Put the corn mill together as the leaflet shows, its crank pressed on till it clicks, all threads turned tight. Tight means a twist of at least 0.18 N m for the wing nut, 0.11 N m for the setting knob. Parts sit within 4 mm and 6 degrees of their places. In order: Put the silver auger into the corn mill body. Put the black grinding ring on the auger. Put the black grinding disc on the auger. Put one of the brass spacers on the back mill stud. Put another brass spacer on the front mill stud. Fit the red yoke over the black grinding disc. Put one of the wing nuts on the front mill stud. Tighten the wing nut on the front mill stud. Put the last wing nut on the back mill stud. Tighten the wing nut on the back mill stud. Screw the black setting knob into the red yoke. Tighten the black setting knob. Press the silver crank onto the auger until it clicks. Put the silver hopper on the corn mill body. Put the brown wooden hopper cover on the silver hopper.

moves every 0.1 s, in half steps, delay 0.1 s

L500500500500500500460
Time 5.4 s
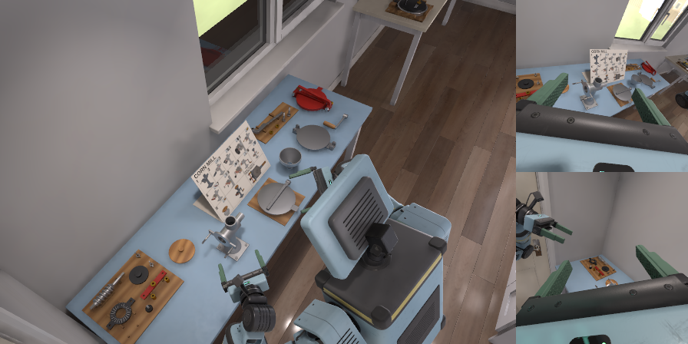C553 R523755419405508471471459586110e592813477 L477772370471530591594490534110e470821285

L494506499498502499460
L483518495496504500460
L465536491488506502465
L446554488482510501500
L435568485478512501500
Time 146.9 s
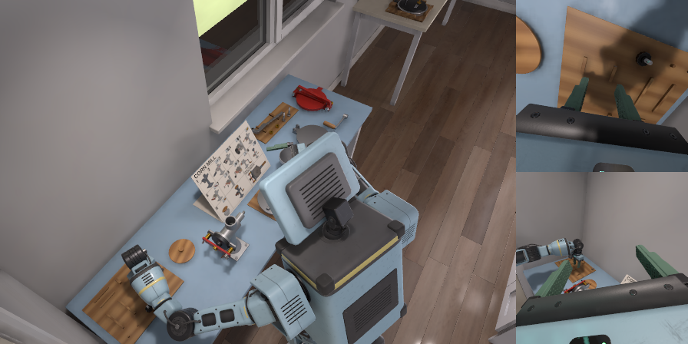C553 R502755449401508487485459590110e579813496 L376871394500600500450500413046e430826337

B504537461
B504537461
B504536462
B503534463
B503532466
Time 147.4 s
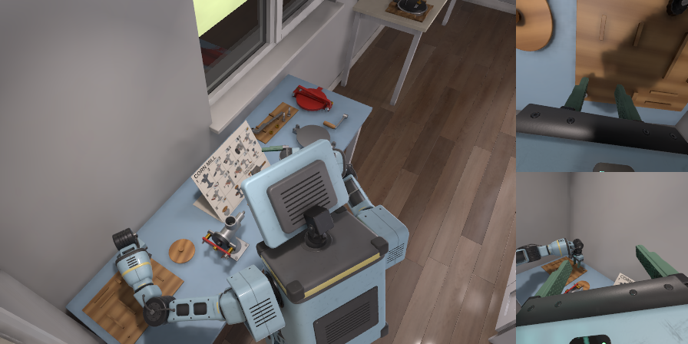C553 R495755448400508501498459591110e579813484 L364871412500600500438500421046e408826348

B503529470
B503525474
B502521478
B501516482
B501511487
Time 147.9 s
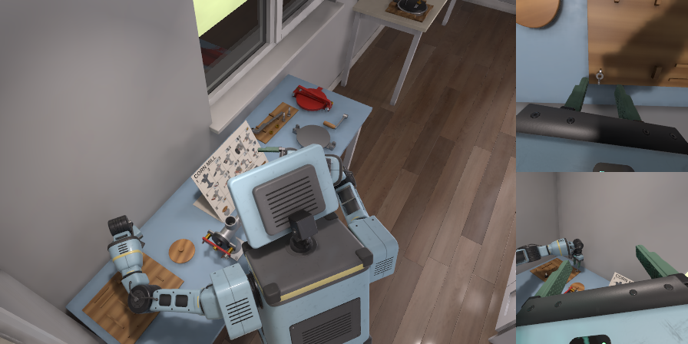C553 R491755449401508511507459591110e578813475 L356871426500600500430500428046e393826358

B500506493
hold
hold
hold
hold
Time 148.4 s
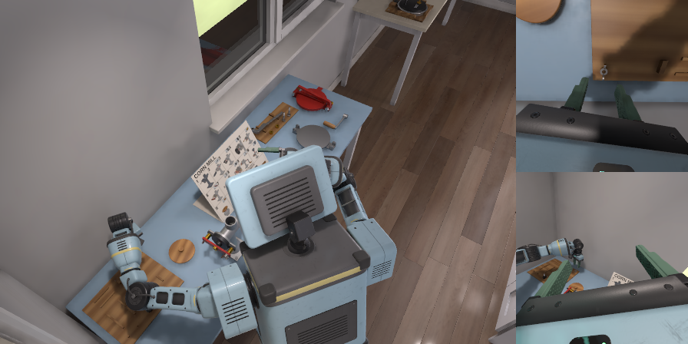C553 R491755448401508513509459591110e578813473 L356871428500600500429500429046e391826360

hold
hold
hold
L501510498500496500486
L500522496500490500500
L501540494500488500500
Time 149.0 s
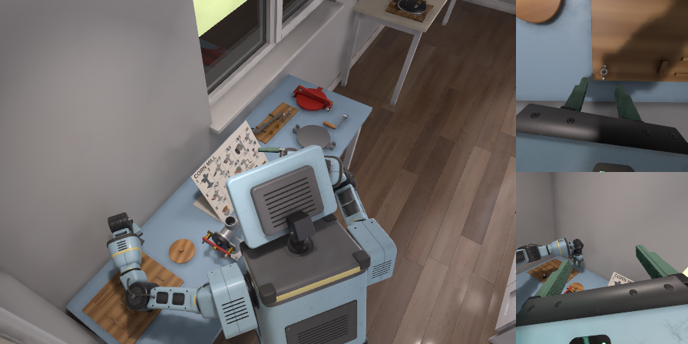C553 R491755448401508513509459591110e578813473 L356871428500600500430500429044e391827360

L501550494502486501500
L500552496502490501500
L499546497
L500538500500498500500
L500528500
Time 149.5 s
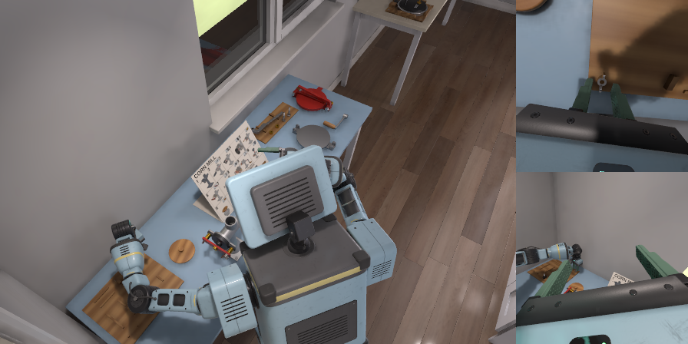C553 R491755448401508513509459591110e578813473 L356883427500600501437500422032e392831359

L502518501
L501512498
hold
hold
hold
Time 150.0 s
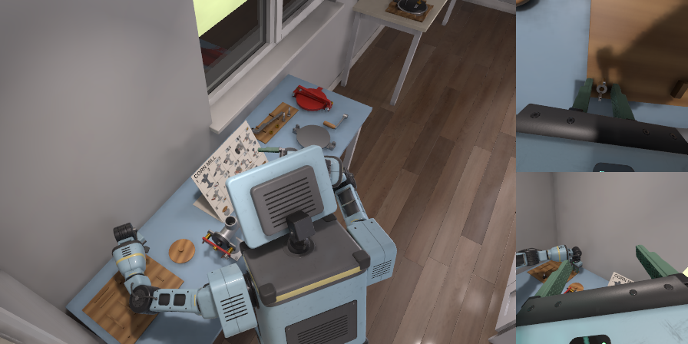C553 R491755448401508513509459591110e578813473 L356888427500600500437500422032e393832359

L499500502500500500468
hold
L502500501
hold
hold
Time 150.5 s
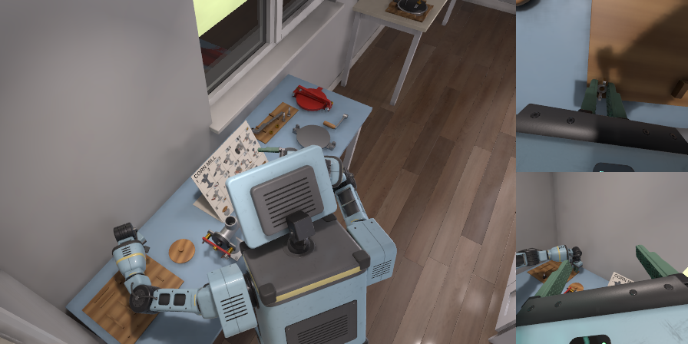C553 R491755448401508513509459591110e578813473 L356888427500600500437500422016e393832359

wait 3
L498492499
L500480500
L501462503501500498500
L507448505504500495500
L520444515510500491500
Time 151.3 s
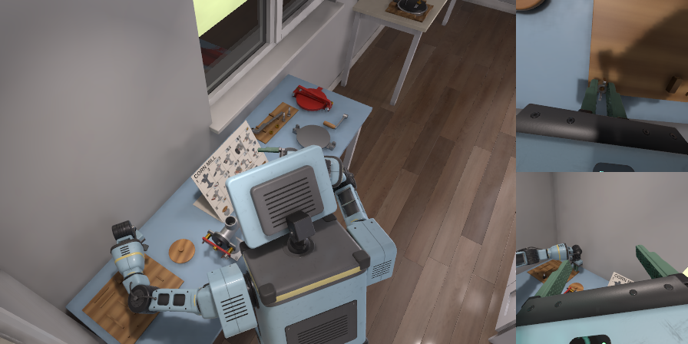C553 R491755448401508513509459591110e578813473 L356884427500600501437501422016e392831359

L534448523518500488500
L549458534523498482500e501506487
L560464543527496477500e506516492
L568466549527494472500
L573462553524492469500
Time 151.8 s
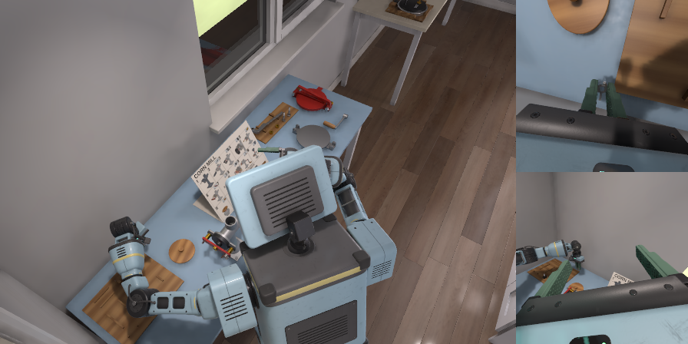C553 R491755448401508513509459591110e578813473 L366871434513598518440522423016e391830356

L577460555520490467500
L577460555516488468500
L577460553512488466500
L577460553511490463500
L576464552508490462500
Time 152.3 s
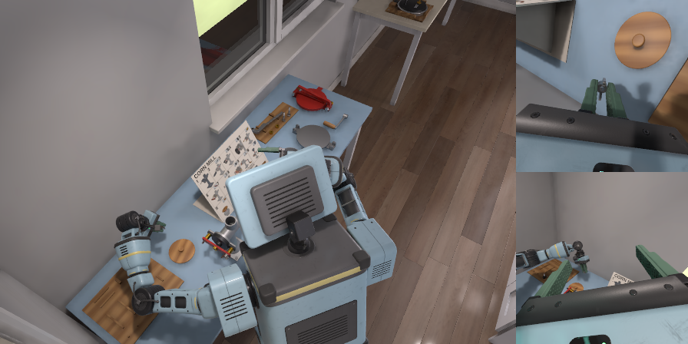C553 R491755448401508513509459591110e578813473 L386860448537585536458550424016e394834360

L573468549505490463500
L570472545503492462500e522526540
L568474544501494463500e526526541
L565478541499494462500
L562478538499496462500
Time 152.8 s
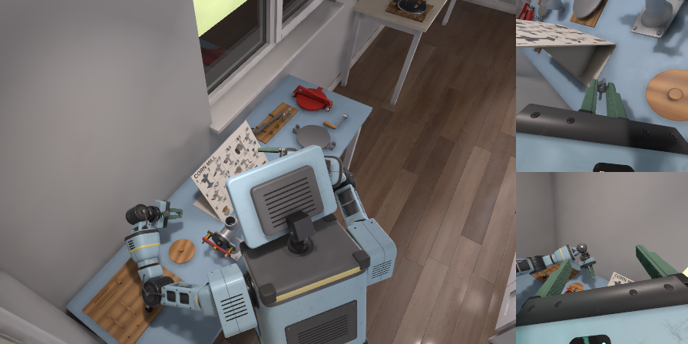C553 R491755448401508513509459591110e578813473 L407851462563564543487564424016e399841370

L561484535497498462500
L559488534497500462500
L555492530497500462500
L546492524497502466500
L534496517498502475500
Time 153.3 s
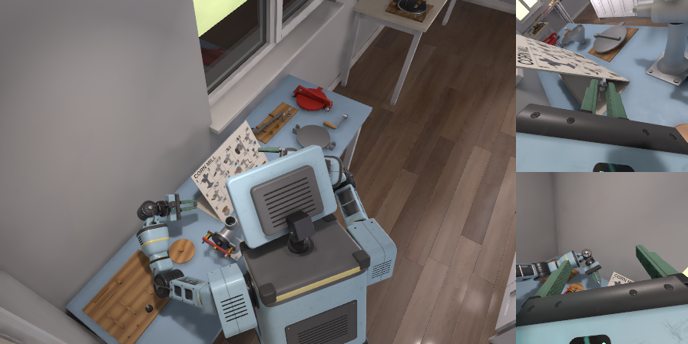C553 R491755449401508513509459591110e578813473 L423848470582540542510562422016e407846379

L523498512498500484500
L510500507499500491500
L504498502
hold
hold
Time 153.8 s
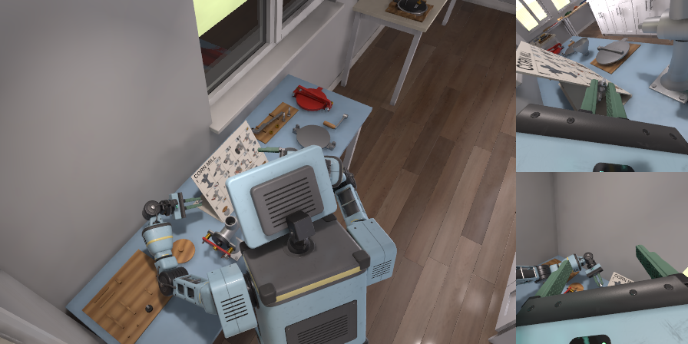C553 R491755448401508513509459591110e578813473 L427847473586531541516560421016e410848382

B500499501
B499497506
B497492517
B495485529
B493479541
B492474550
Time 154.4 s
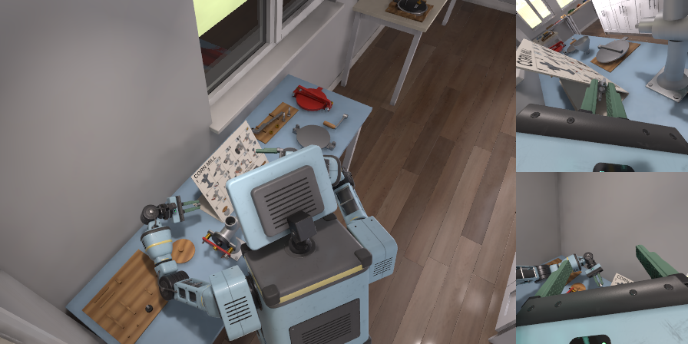C553 R489755447401508509505459591110e576813475 L425847468584531545519560422016e413848376

B491470559
B490467566
B489465570
B489464572
B489463572
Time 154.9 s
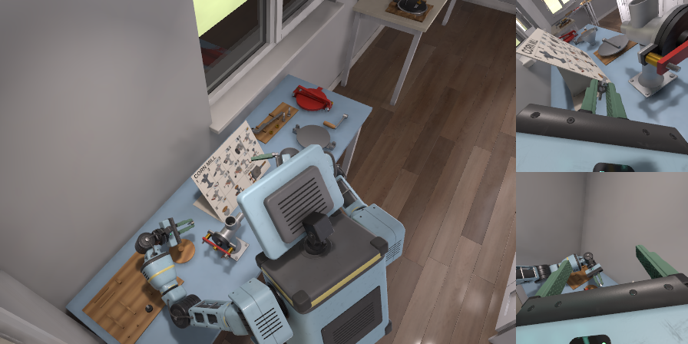C553 R488755438401508489487459590110e566813483 L420847446573531560534560427016e428848351

B489464570
B490467565
B491471559
B492475550
B494479541
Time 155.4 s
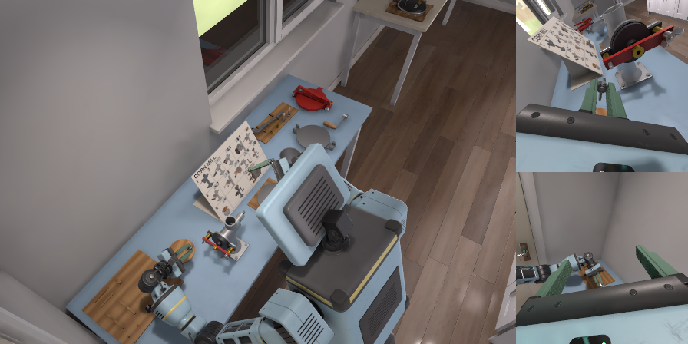C553 R489755425408508462463459583110e553813490 L422847414554531578553560440016e452848327

B495485530
B497491518
hold
hold
hold
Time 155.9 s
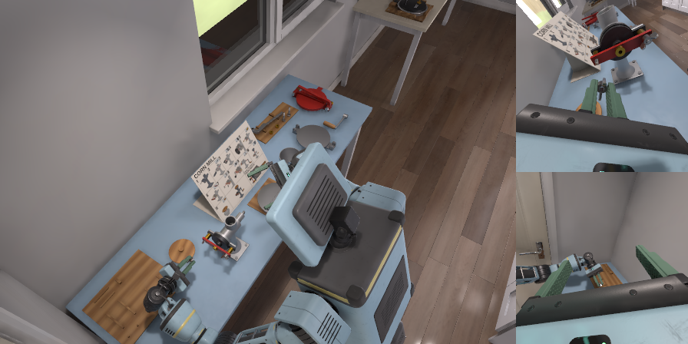C553 R490755421412508453455459579110e547813492 L424847404546531583558560445016e463848320

hold
hold
L503500508502500494500
L506502516507500490500
L512504529512502481500
